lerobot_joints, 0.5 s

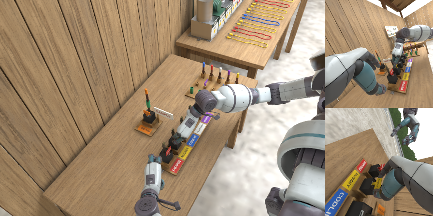R joints 47 27 -49 113 46 -63 -46, 614 66 115, 49 5 -87, -5 100 3, 24, tips 22 27 153, 22 88 154, 9 55 79. L joints 6 84 -15 116 160 -25 -85, 540 319 214, 22 -52 -83, -59 60 -54, 68, tips 21 -14 153, 30 -102 155, 6 -102 155. Torso joints 521. Base. Camera 150 735 1242, 42 -52 -74, -82 -57 -7
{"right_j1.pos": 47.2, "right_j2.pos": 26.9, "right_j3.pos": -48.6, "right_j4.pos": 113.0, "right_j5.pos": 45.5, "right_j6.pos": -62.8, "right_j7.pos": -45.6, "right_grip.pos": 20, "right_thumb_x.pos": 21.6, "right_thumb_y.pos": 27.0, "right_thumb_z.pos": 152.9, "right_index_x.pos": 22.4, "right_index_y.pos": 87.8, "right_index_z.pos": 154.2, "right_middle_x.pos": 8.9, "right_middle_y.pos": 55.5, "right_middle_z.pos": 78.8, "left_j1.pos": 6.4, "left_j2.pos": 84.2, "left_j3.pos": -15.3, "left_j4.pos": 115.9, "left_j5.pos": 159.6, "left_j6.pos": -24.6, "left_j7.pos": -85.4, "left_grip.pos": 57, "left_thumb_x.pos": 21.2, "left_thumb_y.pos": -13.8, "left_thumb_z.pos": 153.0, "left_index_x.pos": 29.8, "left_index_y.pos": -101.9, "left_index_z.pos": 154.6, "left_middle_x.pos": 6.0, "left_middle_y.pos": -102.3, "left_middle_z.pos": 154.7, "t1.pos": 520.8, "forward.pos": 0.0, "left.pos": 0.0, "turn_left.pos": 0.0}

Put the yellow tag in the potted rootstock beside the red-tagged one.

{"right_j1.pos": 46.9, "right_j2.pos": 27.0, "right_j3.pos": -48.8, "right_j4.pos": 112.7, "right_j5.pos": 45.4, "right_j6.pos": -62.3, "right_j7.pos": -45.8, "right_grip.pos": 19, "right_thumb_x.pos": 21.5, "right_thumb_y.pos": 26.6, "right_thumb_z.pos": 152.8, "right_index_x.pos": 22.2, "right_index_y.pos": 88.0, "right_index_z.pos": 154.1, "right_middle_x.pos": 8.9, "right_middle_y.pos": 55.5, "right_middle_z.pos": 78.7, "left_j1.pos": 6.5, "left_j2.pos": 84.1, "left_j3.pos": -15.4, "left_j4.pos": 115.8, "left_j5.pos": 159.5, "left_j6.pos": -24.6, "left_j7.pos": -85.3, "left_grip.pos": 58, "left_thumb_x.pos": 21.0, "left_thumb_y.pos": -13.9, "left_thumb_z.pos": 152.8, "left_index_x.pos": 29.8, "left_index_y.pos": -101.9, "left_index_z.pos": 154.7, "left_middle_x.pos": 6.1, "left_middle_y.pos": -102.5, "left_middle_z.pos": 154.3, "t1.pos": 520.7, "forward.pos": 0.0, "left.pos": 0.0, "turn_left.pos": 0.0}
